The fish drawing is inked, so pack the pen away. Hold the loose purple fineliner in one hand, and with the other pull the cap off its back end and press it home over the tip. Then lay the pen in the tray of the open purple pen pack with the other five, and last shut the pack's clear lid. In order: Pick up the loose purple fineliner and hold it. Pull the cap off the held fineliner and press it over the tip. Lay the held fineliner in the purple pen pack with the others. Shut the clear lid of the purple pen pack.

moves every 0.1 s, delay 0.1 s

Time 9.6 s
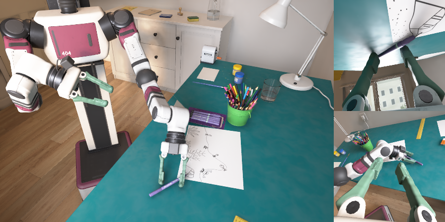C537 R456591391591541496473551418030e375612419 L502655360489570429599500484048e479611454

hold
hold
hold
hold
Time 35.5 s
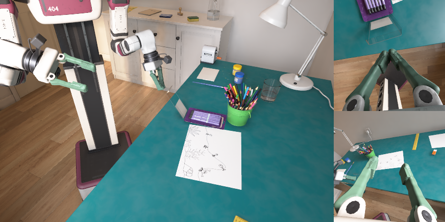C537 R446574390595530491476551418050e364588437 L494630464528593477464488408000e443600520

L526498491501499499500
L532487489502499498500
L536485488502499498500
L541489486501499498500
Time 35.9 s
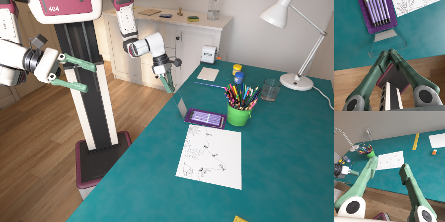C537 R446574390595530491476551418050e364588437 L506629460530593479464491407000e457600520

L546496484502499497500
L550506483502499497500
L550514482502499497500
L547521484502499496500
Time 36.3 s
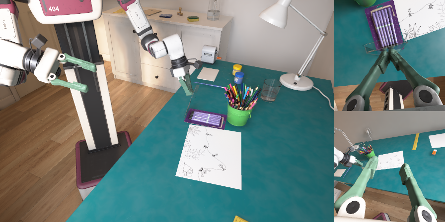C537 R446574390595530491476551418050e364588437 L527630453534593483466495406000e480595516

L541526486501499496500
L534528488501499497500
L527528490501499497500
L521527492501500497500
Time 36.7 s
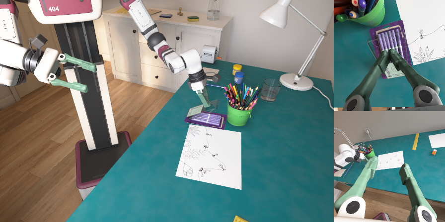C537 R446575390595530491476551418050e364588437 L545641447538592486468499405000e488591506

L516525494
L511521496
L506516497
L502511498
